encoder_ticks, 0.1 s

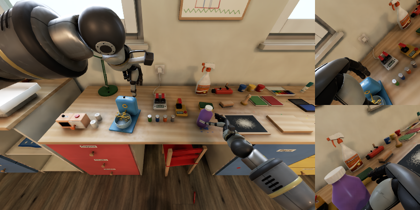R joints 14 46 -14 106 -19 -24 143, 639 -310 91, 74 58 -34, 62 -78 0, 81, tips 13 -10 103, 18 89 104, 3 90 105, -11 90 102, -24 88 86. L joints 114 41 -76 124 66 -94 75, 571 74 346, 0 0 -100, -100 9 0, 63, tips 13 -1 105, 20 -75 105, 5 -78 105, -8 -34 56, -18 -32 50. Torso joints 190. Camera 250 0 553, 74 0 -67, 0 -100 0
2205,2573,1888,3252,1834,1777,3670,81,13,-10,103,18,89,104,3,90,105,-11,90,102,-24,88,86,3350,2512,1186,3462,2800,979,2900,63,13,-1,105,20,-75,105,5,-78,105,-8,-34,56,-18,-32,50,190

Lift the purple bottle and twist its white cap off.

2255,2540,1853,3216,1832,1772,3648,79,13,-5,104,18,84,105,3,85,105,-11,85,102,-24,85,88,3335,2499,1179,3457,2785,1002,2881,54,13,-5,105,20,-71,105,5,-73,105,-8,-34,56,-18,-33,50,190
